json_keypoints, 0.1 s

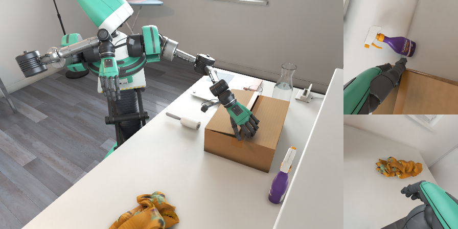R 429 16 325, 0 0 -100, 100 0 0, 96, tips 15 -12 123, 21 106 124, 4 106 125, -13 107 122, -28 104 102. L 600 529 142, -10 39 -91, -96 -29 -2, 0, tips 65 -95 80, 23 -81 104, 5 -84 111, -13 -79 105, -32 -69 91. Camera 1343 129 852, -79 10 -60, 16 99 -5
{"right": {"points": [429.1, 15.4, 444.7, 371.3, 15.6, 324.6, 487.3, 15.4, 324.8], "thumb": [14.9, -12.0, 123.1], "index": [21.1, 105.6, 124.2], "middle": [3.9, 106.3, 125.3], "ring": [-12.6, 106.7, 121.6], "little": [-28.2, 104.3, 102.2]}, "left": {"points": [612.8, 481.4, 251.3, 590.9, 525.8, 141.5, 610.0, 531.6, 141.8], "thumb": [64.5, -95.5, 79.8], "index": [22.6, -80.6, 104.3], "middle": [5.0, -84.2, 111.3], "ring": [-13.5, -78.5, 105.5], "little": [-31.5, -68.9, 90.8]}}

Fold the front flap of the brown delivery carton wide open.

{"right": {"points": [430.4, 16.6, 444.6, 372.4, 16.6, 324.6, 488.4, 16.5, 324.6]}, "left": {"points": [611.0, 477.0, 251.7, 587.0, 521.2, 142.3, 606.1, 526.9, 142.2], "thumb": [64.8, -95.7, 79.8], "index": [23.5, -81.6, 106.8], "middle": [4.5, -84.5, 111.6], "ring": [-13.5, -78.4, 105.4], "little": [-31.6, -68.9, 90.7]}}
